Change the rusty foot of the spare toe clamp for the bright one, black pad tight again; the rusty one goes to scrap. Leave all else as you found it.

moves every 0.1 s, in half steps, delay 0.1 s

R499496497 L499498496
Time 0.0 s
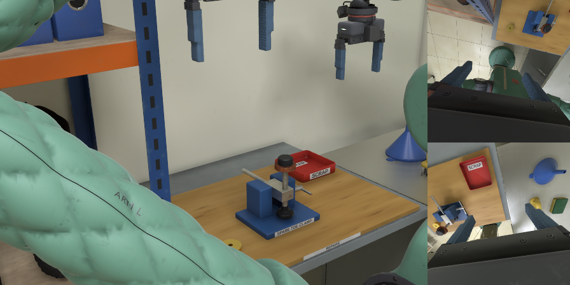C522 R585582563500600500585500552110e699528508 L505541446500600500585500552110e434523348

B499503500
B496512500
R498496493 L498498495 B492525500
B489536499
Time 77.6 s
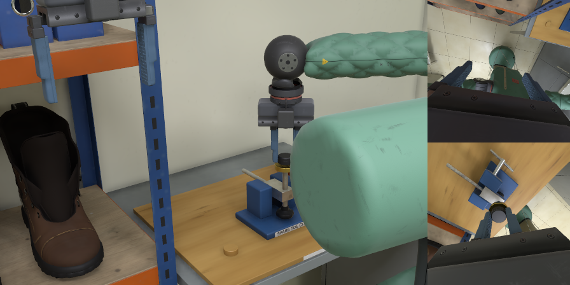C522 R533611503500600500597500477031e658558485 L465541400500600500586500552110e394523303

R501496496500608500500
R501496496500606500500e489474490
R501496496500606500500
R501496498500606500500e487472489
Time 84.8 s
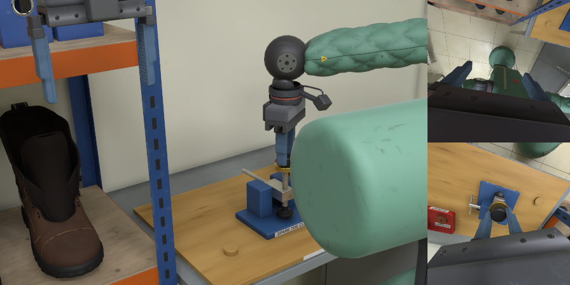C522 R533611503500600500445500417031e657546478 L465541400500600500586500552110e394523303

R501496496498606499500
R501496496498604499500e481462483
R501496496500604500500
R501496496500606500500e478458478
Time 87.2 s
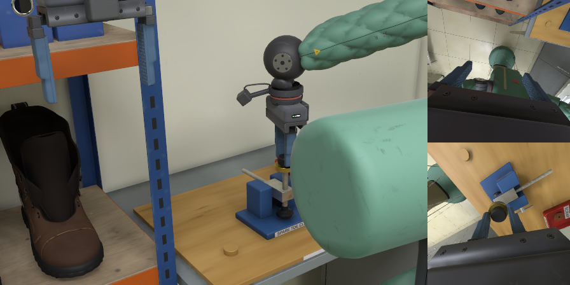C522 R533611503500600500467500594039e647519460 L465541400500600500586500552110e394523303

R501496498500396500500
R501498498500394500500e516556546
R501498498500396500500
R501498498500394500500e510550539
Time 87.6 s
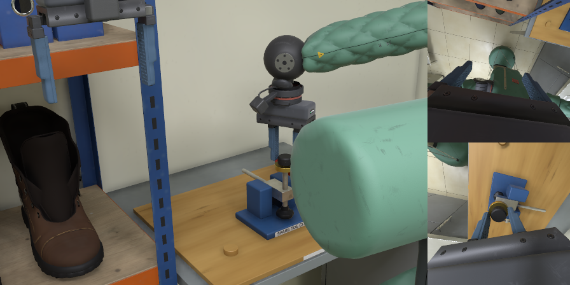C522 R533611503500600500411500545039e652530469 L465541400500600500586500552110e394523303

R501496498500394500500
R499498496500396500500e505544534
R499498496500400500500
R501498498500400500500e499526521
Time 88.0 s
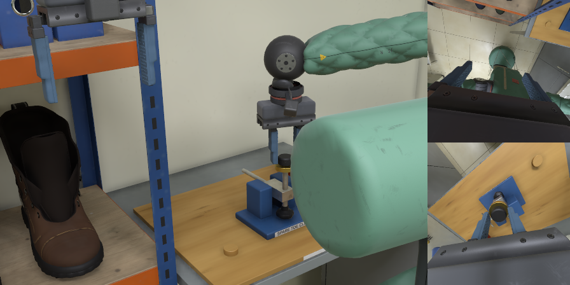C522 R533611502500600500405500470039e656540475 L465541400500600500586500552110e394523303

R501496498500396500500
R499496496500396500500
R499498497500394500500e498534525
R499498497499396502500
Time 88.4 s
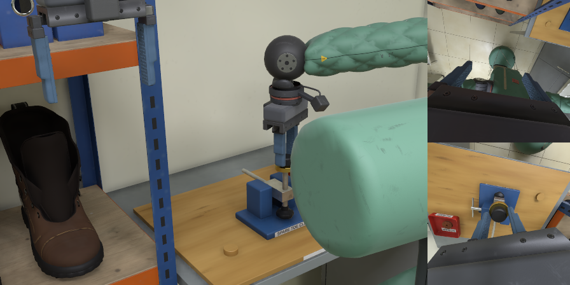C522 R533611502500600500452500412039e657545478 L465541400500600500586500552110e394523303

R501498498500396500500e496534524
R501498498500396500500
R501498496500394500500e495530521
R499496496500396500500
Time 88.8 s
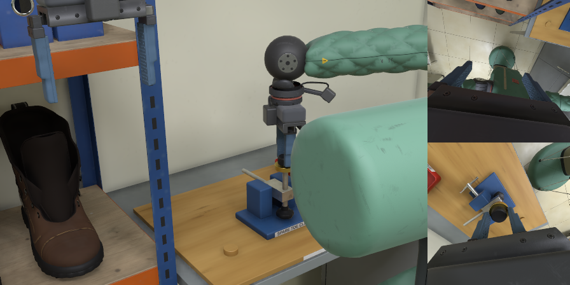C522 R533611503500600500527500404039e658552482 L465541400500600500586500552110e394523303

R499496497500396500500e493528519
R501496498500396500500
R501498498500398500500e493528519
R499498497500396500500
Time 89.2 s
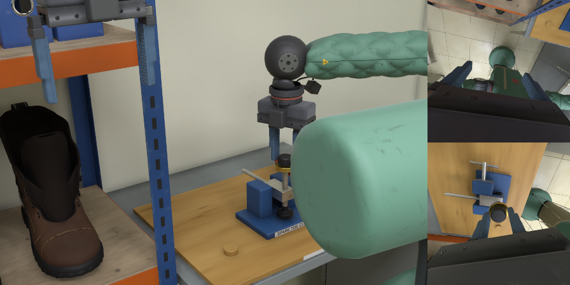C522 R533611503500600500587500450039e658558485 L465541400500600500586500552110e394523303

R499498497500396500500e492524516
R499498496500406500500
R501496496500442500500
R501496498500480500461
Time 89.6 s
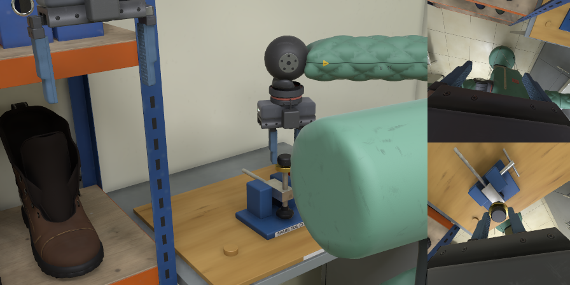C522 R533611502500600500598500517039e658563487 L465541400500600500586500552110e394523303

R501498498500498500500
R499498497500516500500
R501498498501556498500e493492502
R501498496501590498500
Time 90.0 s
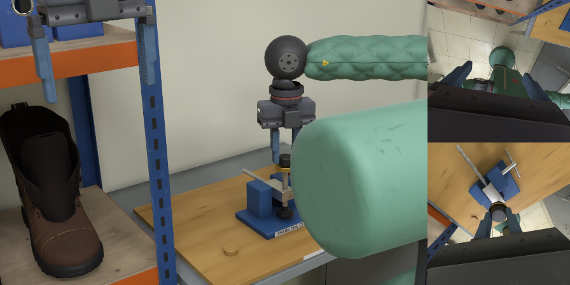C522 R533611503500600500599500511031e659563487 L465541400500600500586500552110e394523303

R501498496500602500500e491480495
R501498496500604500500
R501498496500604500500e490476492
R501498498500606500500
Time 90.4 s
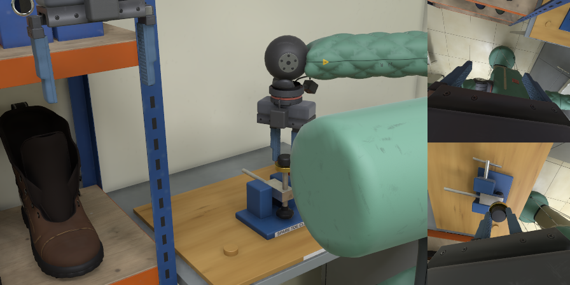C522 R533611503500600500581500441031e659559485 L465541400500600500586500552110e394523303

R501498498500604500500e488476492
R501498498500604500500
R501498498500604500500e488474492
R501498498500606500500
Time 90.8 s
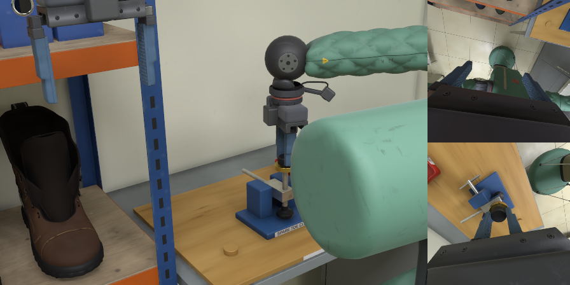C522 R533611503499600500517500401031e658553482 L465541400500600500586500552110e394523303

R501498498498606499500e487470489
R501498498498606499500
R501498498498604499500e486468487
R501498498500604500500e483468488
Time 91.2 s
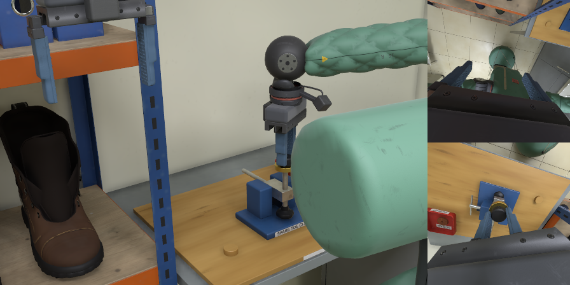C522 R533611503499600500443500418031e657546479 L465541400500600500586500552110e394523303

R501498498500604500500
R501498498500604500500e481462483
R501498498500604500500
R501498498498606499500e476458479
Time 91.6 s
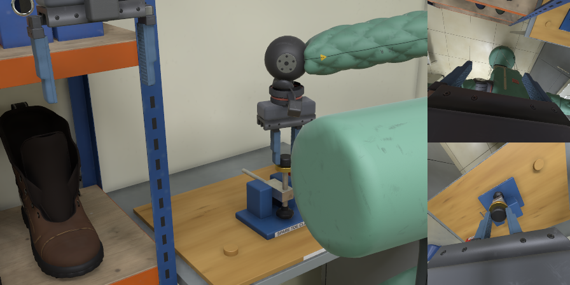C522 R533611503500600500402500482031e656539474 L465541400500600500586500552110e394523303

R501498498500604500500
R501498498500604500500e473454474
R501498498500604500500
R501498498500606500500e464450469
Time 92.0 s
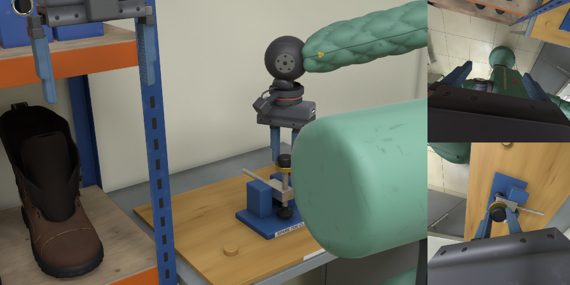C522 R533611503500600500417500555031e652529468 L465541400500600500586500552110e394523303

R501498498501606498500
R501498498501604498500e456446463
R501498498501604498500
R501498498500592500500
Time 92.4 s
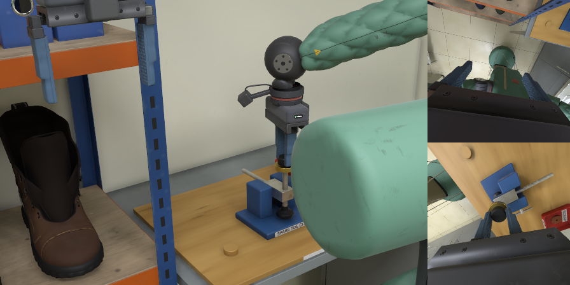C522 R533611503500600500480500598031e646517459 L465541400500600500586500552110e394523303

R501498498500554500500
hold
hold
hold
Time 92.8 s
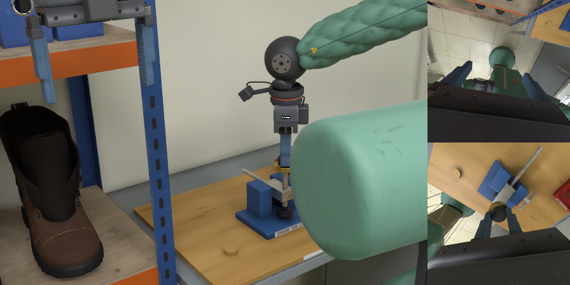C522 R533611503500600500513500599031e640510452 L465541400500600500586500552110e394523303

R501498498500496500510e500516523
R501498496500490500508e515532537
R501498496500464500500e527550552
R501498498500438500500
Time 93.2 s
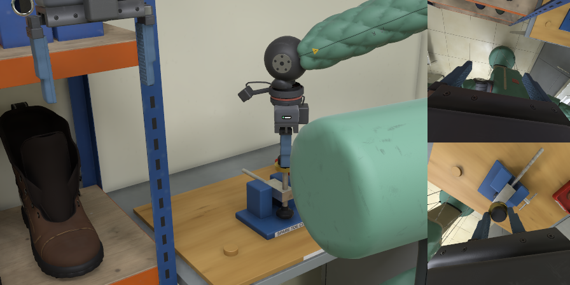C522 R533611502500600500507500600039e643512455 L465541400500600500586500552110e394523303

R503498499500420500500e523554550
R501496498500408500500
R501498498500398500500e519558549
R501498498500396500500
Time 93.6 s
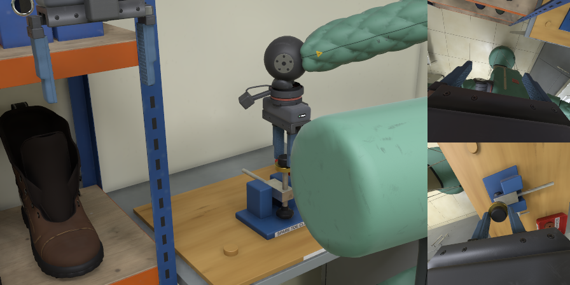C522 R533611503500600500448500585039e650523464 L465541400500600500586500552110e394523303

R501498496500398500500e513554543
R501496498500394500500
R501498498500394500500e506548536
R499496497500394500500
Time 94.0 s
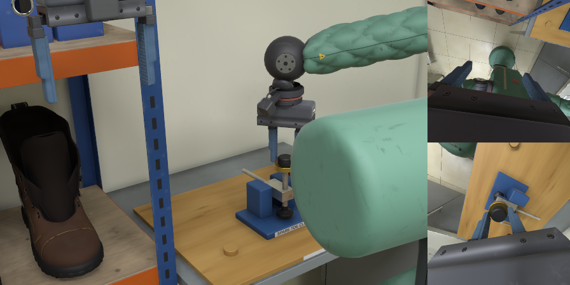C522 R533611503500600500403500525039e654534471 L465541400500600500586500552110e394523303

R499496496500396500500e501542532
R499496496500396500500e500530525
R501500498500400500500
R501498498500398500500
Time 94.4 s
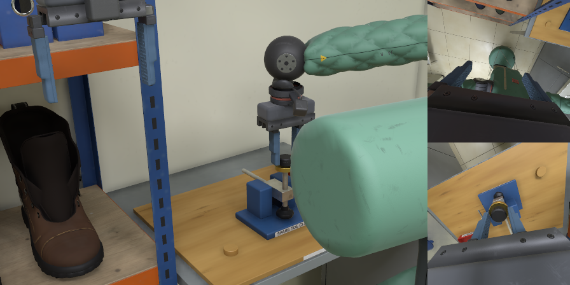C522 R533611503500600500413500451039e656542477 L465541400500600500586500552110e394523303

R501496498500396500500
R499496497500394500500e498534523
R499498496500394500500
R501498498500394500500e498534523
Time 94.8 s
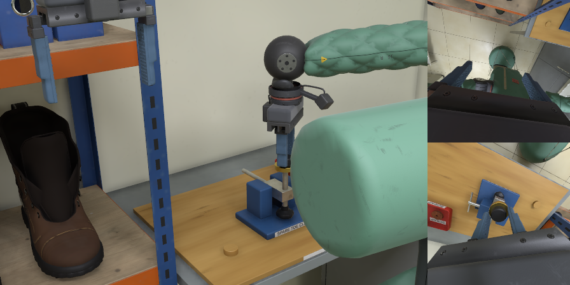C522 R533611503500600500471500404039e657548480 L465541400500600500586500552110e394523303

R501496498499394502500
R501498496500396500500e497532522
R499496496500396500500
R499498497500394500500e493528521
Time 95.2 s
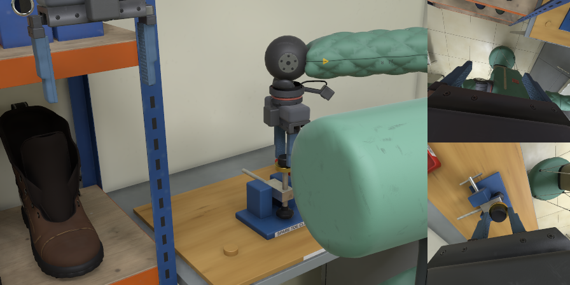C522 R533611502500600500546500411039e658555483 L465541400500600500586500552110e394523303

R499498497500394500500
R501496498500396500500e492526516
R501496498500394500500
R501498498500396500500e492524516
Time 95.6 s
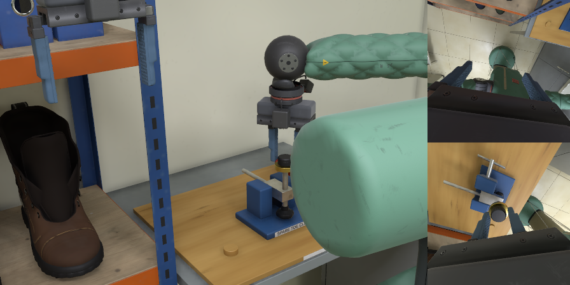C522 R533611503500600500595500469039e658560486 L465541400500600500586500552110e394523303

R499496496500406500500
R499496496500442500500
R499498497500480500461e491494501
hold
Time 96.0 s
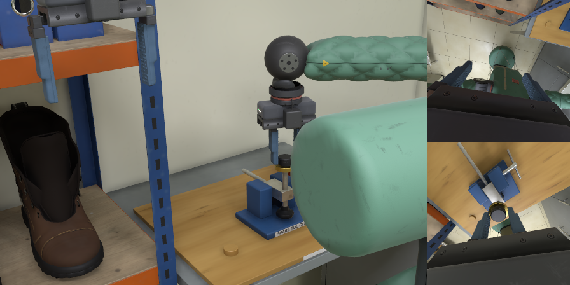C522 R533611503500600500597500523039e658563488 L465541400500600500586500552110e394523303

R499496496500516500500
R501496496500554500500
R501496496500586500500e491480495
R501496496500602500500
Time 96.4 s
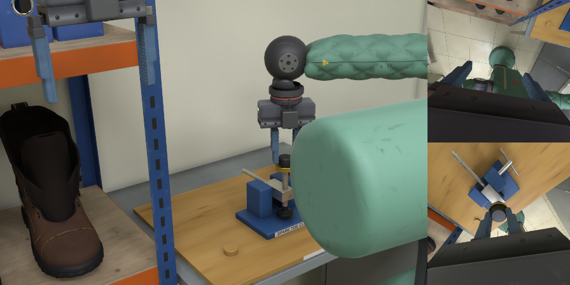C522 R533611503500600500600500498031e659561487 L465541400500600500586500552110e394523303

R501496496500606500500e490476492
R501496496501604498500
R501496498500602500500e490476492
R501496498500602500500
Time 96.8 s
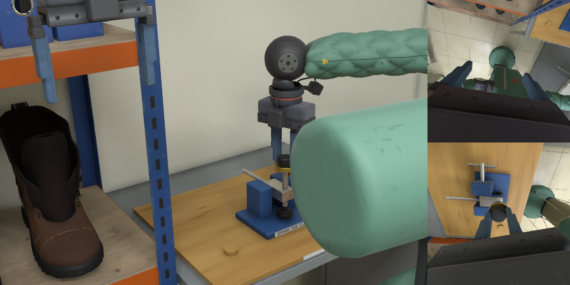C522 R533611503500600500570500429031e658556484 L465541400500600500586500552110e394523303

R501496498500602500500e488474492
R501496496501602498500
R501496496500606500500e485470488
R501496498500604500500
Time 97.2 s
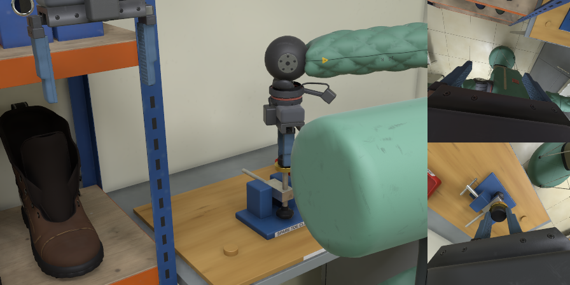C522 R533611503500600500502500400031e658550481 L465541400500600500586500552110e394523303

R501496498498602499500e485470488
R501496498498602499500
R501496498500602500500e482464485
R501496498500604500500
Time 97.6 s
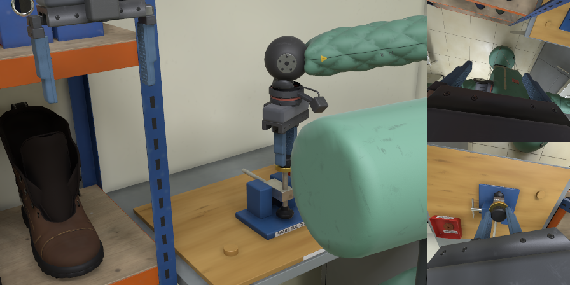C522 R533611503500600500432500426031e657543477 L465541400500600500586500552110e394523303

R501496498500602500500e479462480
R501496498500604500500
R501496498500604500500e476458477
R501496498500604500500
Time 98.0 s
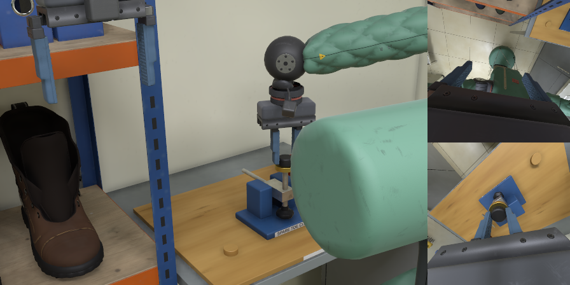C522 R533611503500600500400500494031e654534471 L465541400500600500586500552110e394523303

R501496498500602500500e471454475
R501496498500602500500
R501496498500598500500e470460477
R501496498500582500500e489500507
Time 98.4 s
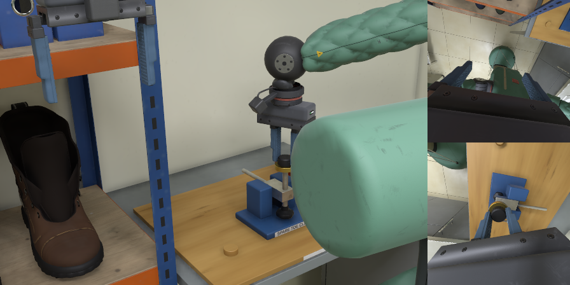C522 R533611503500600500423500564031e650524464 L465541400500600500586500552110e394523303

R501496498500566500500e503528527
R501496498500548500500e499518521
R501496498500534500500
R501496498500518500500
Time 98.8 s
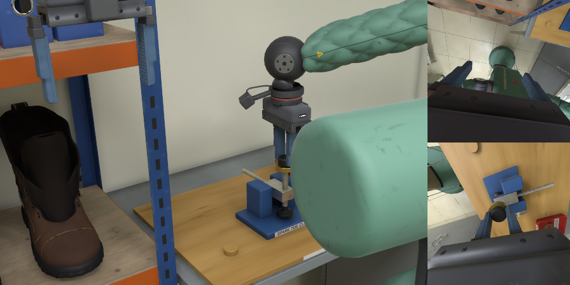C522 R533611503500600500457500590031e651525465 L465541400500600500586500552110e394523303

hold
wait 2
R501496498500502500515
hold
hold
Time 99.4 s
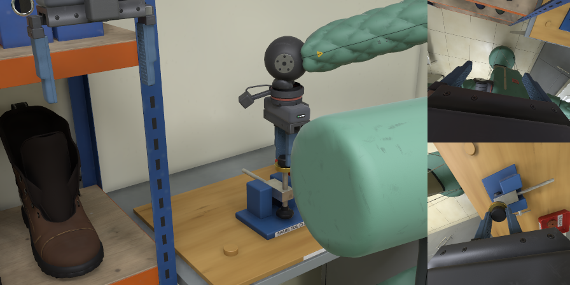C522 R533611503500600500461500592031e650525465 L465541400500600500586500552110e394523303

hold
hold
R499498496
R499494496500500500540
R501484498500500500540
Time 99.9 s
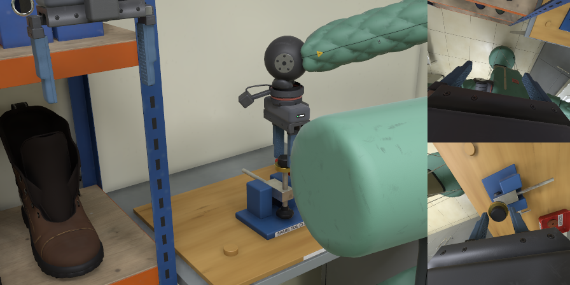C522 R533611503500600500462500592046e650524465 L465541400500600500586500552110e394523303

R501470498500500500540
R501450496500500500524
R501432490e498488487
R503420480e500486481
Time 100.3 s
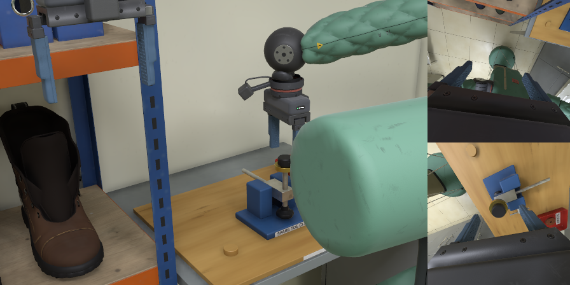C522 R533605503500600500462500592091e651523463 L465541400500600500586500552110e394523303

R504416472e502482477
R505424461e502482477
R506440460e503484480
R505462468e500490487
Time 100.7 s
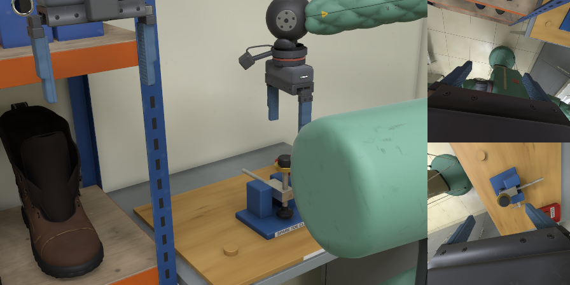C522 R534589497500600500462500592110e653519457 L465541400500600500586500552110e394523303

R503478480e495494496
R501490490e493498502
Re492498506
hold
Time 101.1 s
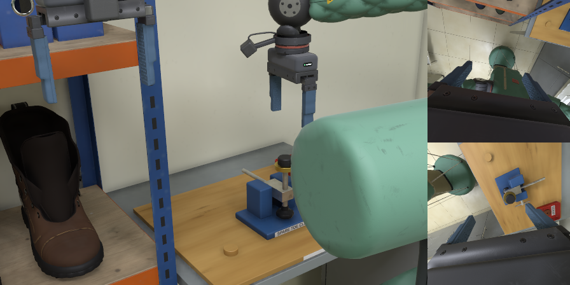C522 R534584493500600500462500592110e654518454 L465541400500600500586500552110e394523303

hold
hold
hold
hold
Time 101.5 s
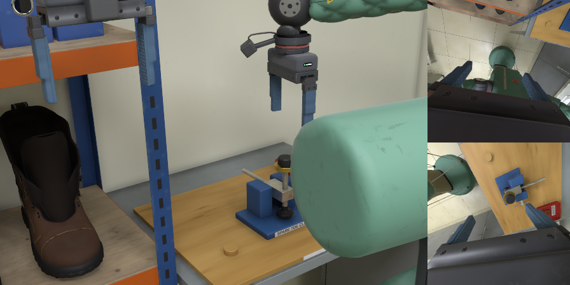C522 R534584493500600500462500592110e655518454 L465541400500600500586500552110e394523303

R501498496
hold
hold
hold
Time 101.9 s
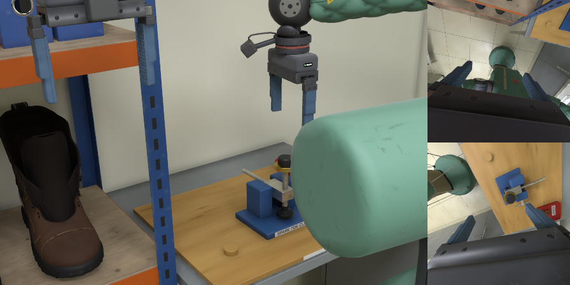C522 R534584493500600500462500592110e655518454 L465541400500600500586500552110e394523303

done
